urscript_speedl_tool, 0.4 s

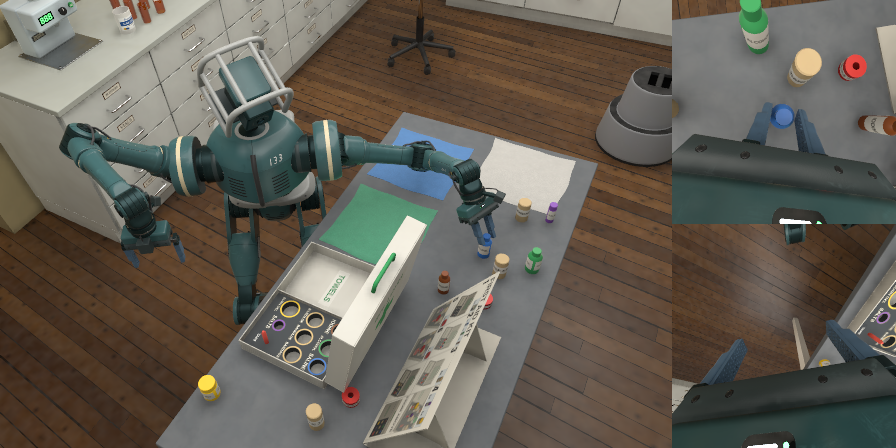R -545 1115 917, 0 100 0, 100 0 8, 110. L 338 1263 1063, 29 87 -40, -81 0 -59, 33. Base. Camera 1343, -6 74 67, 100 8 0

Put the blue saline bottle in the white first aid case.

speedl(in_tool([0.000, 0.000, 0.000, 0.00, 0.00, 0.00]), a=5) # right
rq_move(0) # right
speedl(in_tool([0.000, 0.000, -0.001, 0.00, 0.00, 0.00]), a=5) # left
rq_move(200) # left
set_base([0.000, 0.000, 0.000])
